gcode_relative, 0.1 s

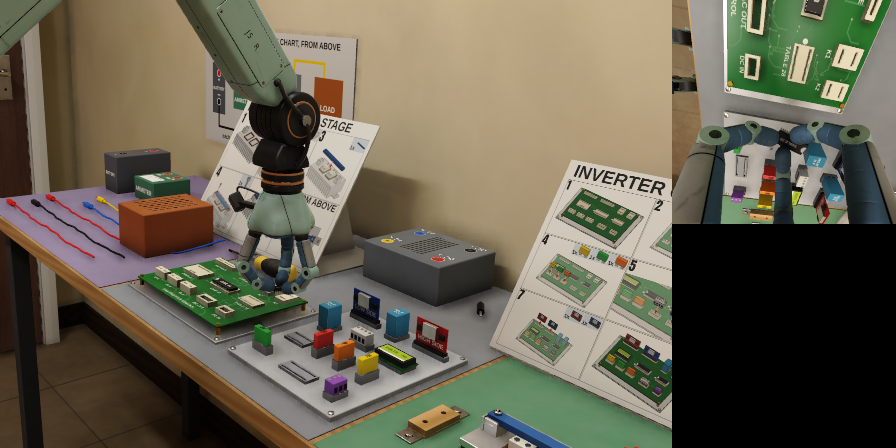R 480 9 68, 0 0 -100, 95 -32 0, 16, tips 0 -15 132, 15 7 133, -14 7 133. Base. Camera -107 -766 451, 64 72 -28, 75 -65 5

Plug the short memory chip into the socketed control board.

G91 G1 X0.3 Y6.3 Z0.1 A0.0 B-0.1 C9.9 S1.2
